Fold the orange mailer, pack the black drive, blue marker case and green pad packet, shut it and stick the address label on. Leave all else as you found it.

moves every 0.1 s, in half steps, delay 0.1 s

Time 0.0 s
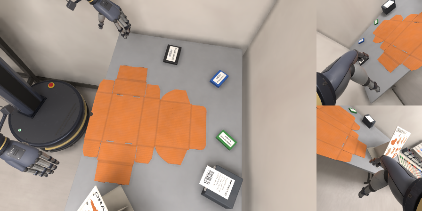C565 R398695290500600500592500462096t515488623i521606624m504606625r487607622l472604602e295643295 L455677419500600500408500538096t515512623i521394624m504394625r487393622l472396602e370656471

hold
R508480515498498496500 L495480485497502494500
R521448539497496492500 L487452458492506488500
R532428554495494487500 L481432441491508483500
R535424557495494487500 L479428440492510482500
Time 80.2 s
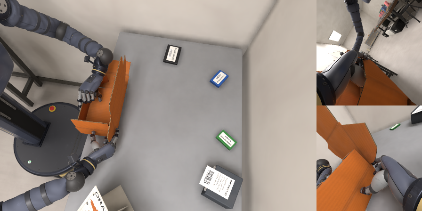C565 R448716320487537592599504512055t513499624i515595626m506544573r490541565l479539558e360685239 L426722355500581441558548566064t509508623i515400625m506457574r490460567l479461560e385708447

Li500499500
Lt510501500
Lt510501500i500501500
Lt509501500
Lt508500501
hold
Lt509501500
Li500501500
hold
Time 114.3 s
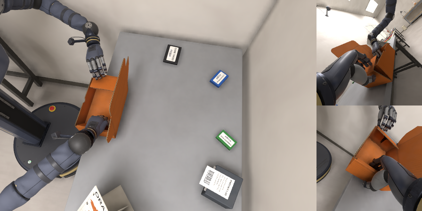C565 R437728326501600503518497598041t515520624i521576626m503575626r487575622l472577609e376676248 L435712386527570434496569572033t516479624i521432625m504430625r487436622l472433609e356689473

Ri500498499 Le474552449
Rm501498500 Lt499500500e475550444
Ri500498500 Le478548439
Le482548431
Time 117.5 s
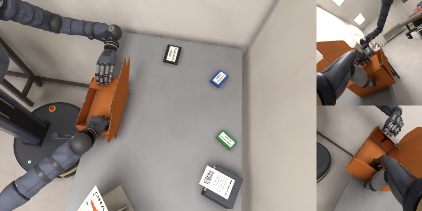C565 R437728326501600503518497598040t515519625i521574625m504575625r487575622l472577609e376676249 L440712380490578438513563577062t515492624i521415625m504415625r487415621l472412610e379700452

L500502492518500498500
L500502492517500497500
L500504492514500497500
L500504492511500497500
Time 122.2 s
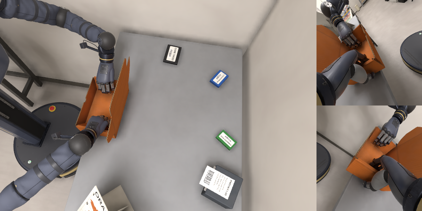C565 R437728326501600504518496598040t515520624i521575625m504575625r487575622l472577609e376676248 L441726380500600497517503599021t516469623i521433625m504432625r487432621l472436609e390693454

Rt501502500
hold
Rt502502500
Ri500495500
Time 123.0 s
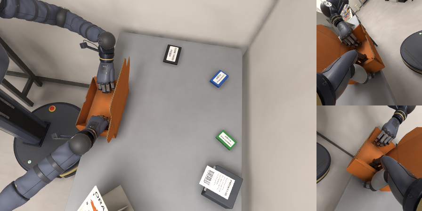C565 R437728327501600504518496598040t515519625i521574626m504574625r487575622l472577609e376676249 L441726380500600497516503599019t516468623i522434625m504433624r487433621l472436609e390693454

Rm500499499
Rm500499500
hold
hold
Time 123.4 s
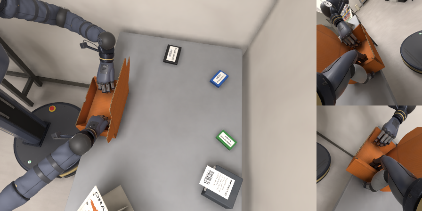C565 R437729327501600504518496598040t515519624i521574625m504574625r487575622l472577609e376676249 L441726380500600497516503599018t516468623i522435625m504434624r487433621l472436609e390693454

Ri501497500m499500500
L499506504
Rt500503500 L499502504
L500502503
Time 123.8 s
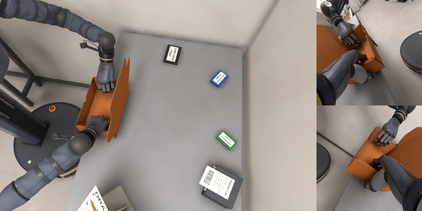C565 R437729327501600504518495598040t515519624i521574625m504574625r487575622l472577609e376676248 L441726380500600498516502599018t516467623i522435625m504434624r487433621l472436609e390693455

Lt503475490i499518494m501510497r501502500l501502500
hold
Rt500503500m501500500
Ri500497500 Lm500508498r500502500
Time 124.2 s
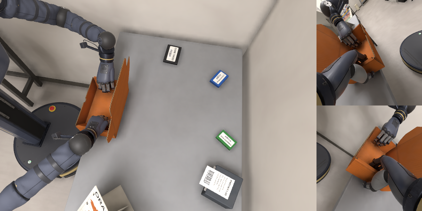C565 R437729327501600504518496598040t515519624i521574625m504574625r487575622l472577609e376676248 L441726381500600498516502599012t516465622i522439624m504438623r488435621l473438609e390693455

L499504499
Ri500498500 L499508499t502476490i499515495r500502500l499500500
L499510499
Ri500498500 Lr500502500
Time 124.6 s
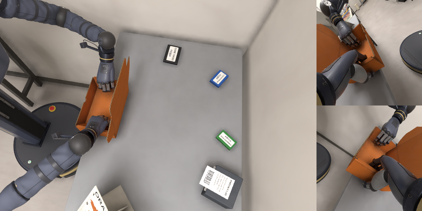C565 R437728326501600504518496598040t515519624i521574625m504574625r487575622l472577609e376676248 L441726381500600498516502599010t516465622i522440624m504439624r488437621l473438609e390693455

hold
Rm500500501
Lt503475490r500502499l500501500
Rt501502500
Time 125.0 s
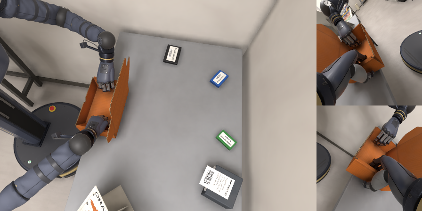C565 R437728326501600504518496598040t515519624i521574625m504574625r487575622l472577609e376676248 L441726381500600498516502599010t516465622i522441624m504439623r488438621l472438609e389693455

hold
Rm499500500
Ri499499500
hold
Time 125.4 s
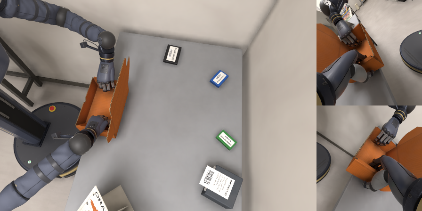C565 R437728327501600504518496598040t515519625i520574625m503574625r487575622l472577609e376676248 L441726381500600498516502599006t516463622i522442624m504441623r488439620l473439609e389693455

Ri500499500 L498504496
L498500496
L500498494
Ri501500500 L500496494t502477490i498515495m500506499l500501500
Rt501503500m501501501 L500496494m500507498
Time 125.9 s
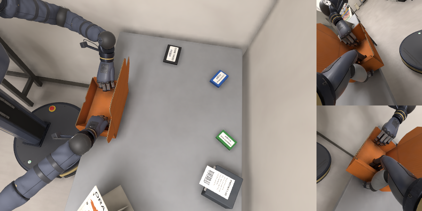C565 R437729326501600504518496598040t515519625i521573625m504574625r487575622l472577609e376676248 L441726382500600499516501599004t516461622i522443624m504441623r488440620l473439609e390693455

Ri500501500 L500496494i499516494
hold
Rm500501501
Rt500504500 Lt502485494i499509496m501504498
Rt500504499i500501501 Lt500497499i499502499m500501500
Lt500501500i499499500m500499500r500499500l500499500
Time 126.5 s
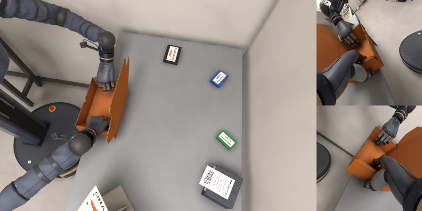C565 R437728326501600504518496598040t515519625i521574625m504574625r487575622l472577609e376676248 L441726381500600498516502599005t516463623i520443625m504442624r488440620l473440609e390693455

Rm500501501 Lt500502500i500497500m500497500r500497500l500497500
Lt500502500i500496500m500496500r500495500l500495500
Lt500504500i500494500m500495500r500494500l500493500
Lt500506501i500494501m500495501r500497501
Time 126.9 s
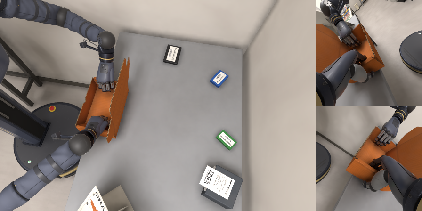C565 R437728326501600504518496598040t515519624i521574626m504574625r487575622l472577609e376676248 L441726381500600498516502599014t516467623i520439625m504438624r488435620l473435609e390693455

Ri500501500 Lt499506501i501496501
hold
Lt500501500i501499500m500499500r499500501l500499500
L501492501
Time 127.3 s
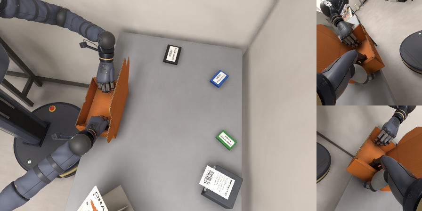C565 R437728326501600504518496598040t515519624i521574625m504574625r487575622l472577609e376676248 L441726381500600498516502599023t515473624i521435625m504434625r488434621l473432609e390693455

L501468501
Ri500502500 L503446503
Rt499503499 L502440504
L500440503
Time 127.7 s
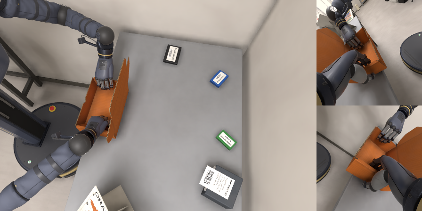C565 R437729326501600504518496598040t515519624i521574625m504575625r487575622l472577609e376676248 L441716381500600498516502599023t515472624i521434625m504434625r487433622l473431609e393690456

Rt499503500 L501440501t500501500
Rt500503500 L507450495501500501500
L520474481504496501500
L528496466506492500500
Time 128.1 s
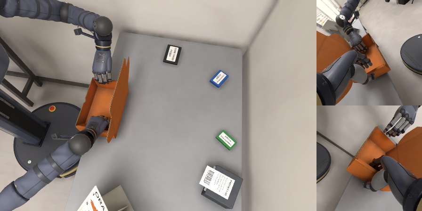C565 R437729326501600504518496598040t515519624i521574625m504574625r487575622l472577609e376676248 L442706380500600500515501599024t515473624i521434625m504434625r487433622l473431609e398687454

L531502463507490498500
L526502469506490500500
Ri500501501 L515502484
hold
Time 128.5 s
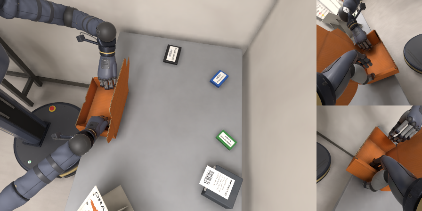C565 R437728326501600504518496598040t515519624i521574625m504574625r487575622l472577609e376676248 L448706374499600503509497600024t515473624i521434625m504434625r487433622l473431609e403687448

Rt500503500
hold
hold
L501506501
Ri500502500m500501500 L501514501
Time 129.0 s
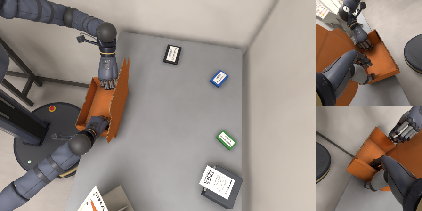C565 R437728326501600504518496598040t515519625i521574626m504574625r487575622l472577609e376676248 L448706374500600503509497600024t515473624i521434625m504434625r487433622l473431609e403687448

L501520501
L501522501
L501522501
L500528500
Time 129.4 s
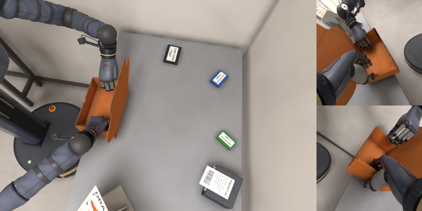C565 R437728326501600504518496598040t515520624i521575625m504575625r487575622l472577609e376676248 L448709374500600503509497600023t515472624i521434625m504434625r487433622l473431609e402688448

L501536501
L501542501t500500501
Lt499501502
Ri501500501 L500538500
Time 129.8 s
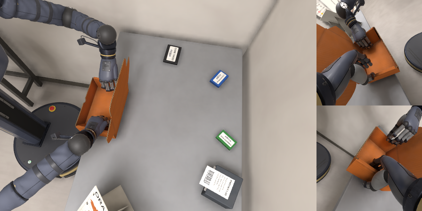C565 R437728326502600504518496598040t514520624i520575625m504575625r487575622l472577609e376676248 L448709374501600504508496600023t516472623i521434625m504434625r487433622l473431609e402688448

Rm501499501 L500530500
Rt501502500 L501522501t499501502
L501516501t499501502
Ri501501500m500499500 L500510503
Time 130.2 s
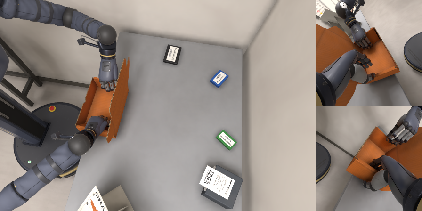C565 R437728326501600504518496598040t515519625i521574626m505575626r487575622l472577609e376676248 L448709374500600505509495600023t516472625i521434625m504434625r487433622l473431609e403688448

Rt501502499
L501512501
Lt499502500
hold
R499508499t500501500i500499500m499493500r500493500l500493500
R497500494496506502500t500500501m499488500r500487500l500488500 Lt498502500
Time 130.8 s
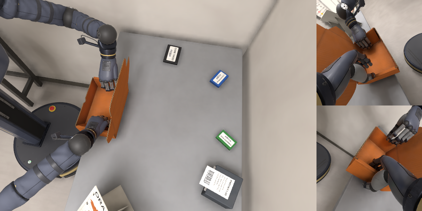C565 R437728326501600504518496598040t515519624i521574626m505575625r487575622l472577609e376676248 L448709374500600504509496600023t515472625i521434625m504434625r487433622l473431609e402688448

R497496492494510503500m500493500r500490500l500491500
R500496492t501511499i500494499m501500499r500497499l501500500
R501498493t502523494i500488497m501500497r500502499
R500500492t503535488i499480495m500493497r501494498l500501500 Lt498502499
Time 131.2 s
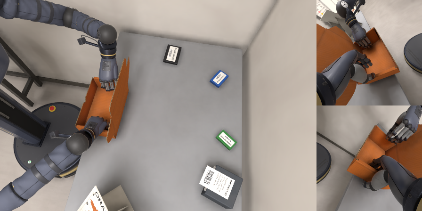C565 R436728325500600502522498597030t516524624i521570625m504569625r487568622l472568609e375675247 L448709374500600504509496600023t515473625i521434625m504434625r487433622l473431609e402688448

R500502494t502528489m500491497r501494498l500497500
R500502494t502526491m500490498
R501502493t503525491i500485496m500491498r500494498l500496500
R500500494t503525491i500485496m500492498l500497500
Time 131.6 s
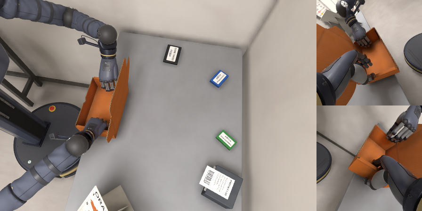C565 R436728323500600502522498597017t516533622i521564624m504565624r488566621l472567609e374675246 L448709374500600504509496600024t515474624i521434625m504434625r487433622l473431609e402688448

R500500494t502524491i500485496m500492498l500496500 Lt498501501
Ri499485496m500492498r500496499l500496500 Lt498500501
Rt502519492i499487496m500494499r500499500l500496500
Rt502520492i499485495m500493498r500499500l500496500
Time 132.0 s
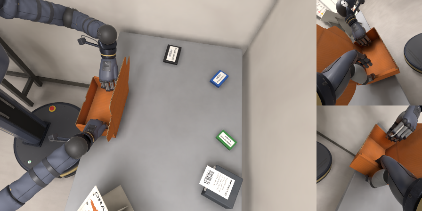C565 R435728322500600502522498597004t516540621i521559624m504560624r487562620l472562609e374675246 L448709374500600504509496600025t515475624i521434625m504434625r487433622l473431609e402688448

R501500501t502521491i499485494m501492498l501498499 Lt499499500
Ri499484494l501497499 Lt499499500
Rt502520491i499485494 Lt499498500
Rt502518492i500487495l500499500
Rt501516493i500488495m500494497r500500501
Rt501515495i499489496 L500508500t499498500
Rt501513495i499490496m500495498l501499500 L500496500
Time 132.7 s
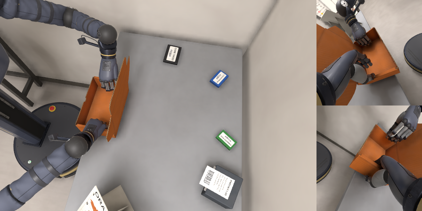C565 R435728323500600502522498597004t516539622i522558624m505559624r487561621l472560609e374675246 L448709374500600504509496600024t515473625i521434625m504434625r487433622l473431609e402688448

R503500500r500499500 L503484500
R511500497t501512496i500491497 L511484497
R518498495r500499500 L518492495t501501500
R524500495t500511496 L523498496
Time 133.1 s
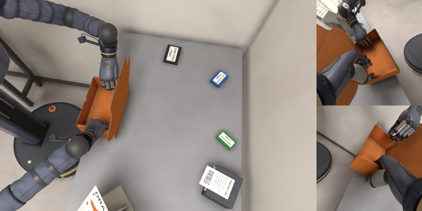C565 R437728322500600502522498597005t516538623i521558625m504559625r487561621l473560610e375675247 L449707374500600503509497600023t514472624i521434625m504434625r487433622l473431609e404687447

R524500495t500512496m500494498r500499500l500499500 L524500495
R524500495 L524502495
R520498496t500511496m500495498 L520500496
R513500498i499492497r500499500 L511500497
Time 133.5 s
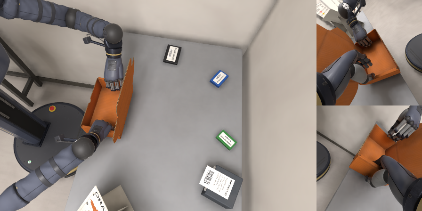C565 R442728321500600502522498597005t516538623i521557625m504558625r487560621l473560610e378675249 L455707373499600503509497600024t515473625i521434625m504434625r487433622l473431609e407686444

Rt500510497i499493498
Rt500509497
hold
Rt500506498i500495498m500497498 L499502501
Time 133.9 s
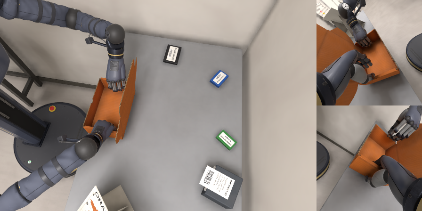C565 R443728321500600502522498597005t516537623i521557625m504558625r487560621l473560610e378675249 L455707373500600503509497600024t515473625i521434625m504434625r487433622l473431609e407686444

Rt500502500i500499500m500499500 L500506503
Rt500499500i500501500m500501500r500501500l500501500 L500512503
Rt500498500i500502500m500502500r500503500l500503500 L500516503
R499492499t500497500i500504500m500504500r500504500l500504500 L500514503
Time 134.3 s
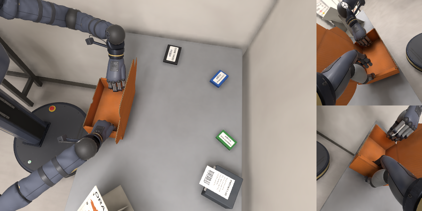C565 R443728321500600502522498597009t516535624i521559625m504560625r487561621l473561610e378675249 L456709373500600503509497600024t515473624i521434625m504434625r487433622l473431609e406686445

R499468499t500496500i500505500m500505500r500505500l500506500 L499508501
R500446497t500494500i500506500m500505500r500504500l500507500 L499508501
R501436499r500503500 L499508501500500500500
R501434499t499496500m500502500
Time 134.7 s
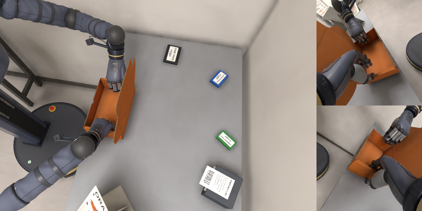C565 R443718321500600502522498597020t516530624i521565625m504565625r487566621l473569610e379671247 L456709373500600503509497600023t515472624i521434625m504434625r487433622l473431609e406686445

R501434499t499498501
R501442501e511470491
R508466512497504500500
R515492525493508502500
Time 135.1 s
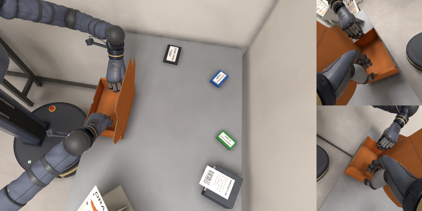C565 R444706321501600501524499597023t515528625i521566625m504566625r487567621l473569610e381666246 L455709373500600503508497600023t515472624i521434625m504434625r487433622l473431609e406686445

R518502533493508502500 Lt501502500
R518502530494508503500
R511502518t500499500 Lt501502501
hold
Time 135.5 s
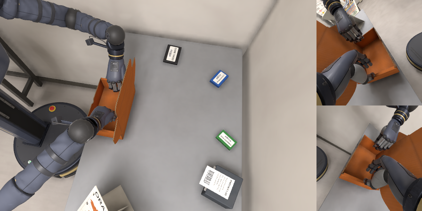C565 R447706327498600497529504596023t515528625i521566625m504566625r487567621l473569610e386665251 L456709373500600503508497600023t515472624i521434625m504434625r487433622l473431609e406686445

hold
hold
R500506497 Lt500502501
R500512497
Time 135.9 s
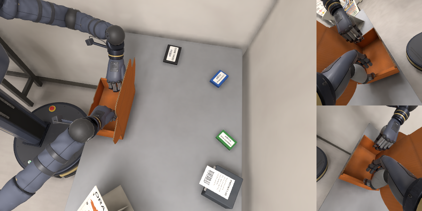C565 R446707327499600497529503596024t515527625i521566625m504566625r487567621l473569610e386666251 L456709373500600503508497600023t515472624i521434625m504434625r487433622l473431609e406686445

R500516497 Lt500503500
R501520499
R500522500
R500530500 Lt501503501
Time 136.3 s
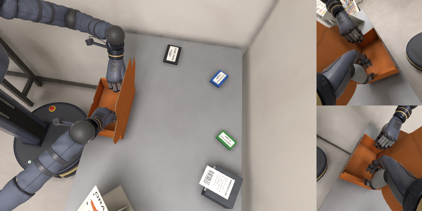C565 R447709327499600497529503596024t515527624i521566625m504566625r487567621l473569610e386667251 L455709373501600503508497600023t514472624i521434625m504434625r487433622l473431609e406686445

R500538500
R499546499t500501500
R498546496
R498544496t499502500 Lt503503501
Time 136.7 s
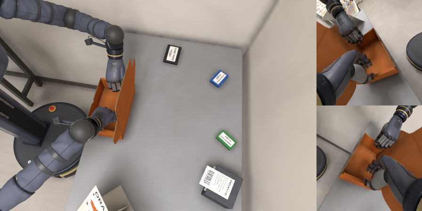C565 R447709327500600496529504596025t515526624i521566625m504566625r487567621l473569610e386667251 L455709373501600503509497600023t514473624i521434625m504434625r487433622l473431609e406686445

R500536497t499502501
R499528499
R499520499 Lt503503500
R500514497503500500500
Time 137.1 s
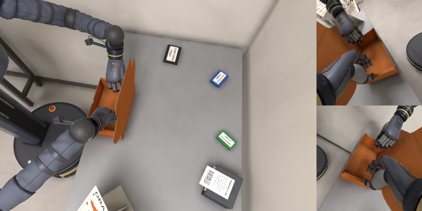C565 R447709327499600495529505596024t515527624i521566625m504566625r487567621l473569610e386667251 L455709373501600503508497600024t515473625i521434625m504434625r487433622l473431609e406686445

R500512497
Lt502503501
hold
hold
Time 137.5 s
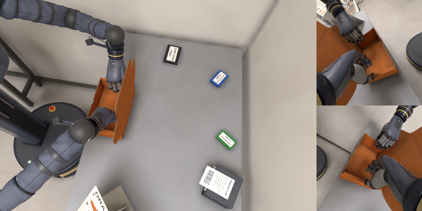C565 R447709326499600496529504596023t515528624i521566625m504566625r487567621l473569610e386667251 L455709373501600503508497600024t515473624i521434625m504434625r487433622l473431609e406686445

R500490500506514497500 L500500500501484496500
R500464497508528494500t499499500 L500490500504470490500
R498446490508534491500 L497482500504466487500e481510512
R495444482507534490500t500499500 L494478500502466486500t499499500
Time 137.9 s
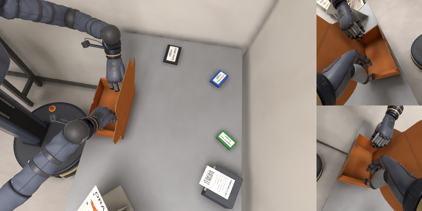C565 R447703326502600500545499590023t515528625i521566625m504566625r487567621l473569610e382665247 L456707373506600506491494599026t517475625i521434625m504434625r487433622l473431609e404688447

R495452470507534490500 L497478500502466486500t498498499
R496460461507532493500 L500480500504464487500
R495466455507532493500 L501480501504464487500
R495470452507534493500 L503482503504466487500t500499500
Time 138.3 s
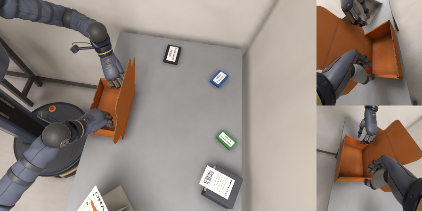C565 R446693318510599504565491575024t515527625i521566625m504566625r487567621l473569610e375663239 L456702374513598511464494593024t515473624i521434625m504434625r487433622l473431609e401689448

R494470451507534493500 L503482506504466487500
R494472451507532493500 L505484507504466487500
R494472451507532490500 L509488508504466487500
R494472451505534491500e459484473 L510490510505466486500
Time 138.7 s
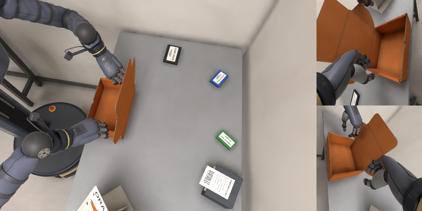C565 R445687307517598506581483556024t515527625i521566625m504566625r487567621l473569610e365661232 L457699375519596518441497581023t515473624i521434625m504434625r487433622l473431609e401690447

R495472452507534493500 L510490512505466486500
R495472452507534493500 L510492512504468487500
R494472451507534493500 L507496507503480494500
R494472451505532491500 L501498501501494499500
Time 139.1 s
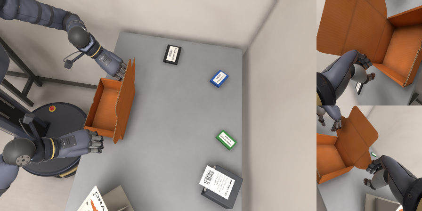C565 R444680296524597506591475532024t515527625i521566625m504566625r487567621l473569610e357658228 L459697378522594525425500566023t515473624i521434625m504434625r487433622l473431609e401691444

R495472452505532491500 L500500500
R495474455507532493500
R496484472504520496500
R500494492
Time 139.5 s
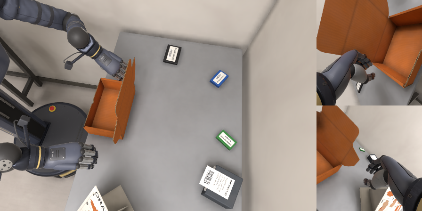C565 R444675287531595504594469511024t515527625i521566625m504566625r487567621l473569610e351656225 L459697378522594525425500566023t515473624i521434625m504434625r487433622l473431609e401691444

hold
hold
Li500499500
Lt499504501i499494501m500503498r500501499
Lt499516502i498481502m501515486r501511493l501506499
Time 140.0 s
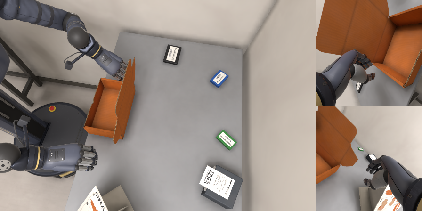C565 R444675287531595504594469511024t515527625i521566625m504566625r487567621l473569610e352656225 L460697378522594525425500566024t515473624i521433625m504434625r487433622l473431609e401691444

Lt500528501i496469500m502521470r502523476l504519489
Lt500532498i495470497m502518461r503525455l506529471
Lt500525496i496480496m501508469r502514457l505522461
Lt500514497m501500482r501503475l501510467
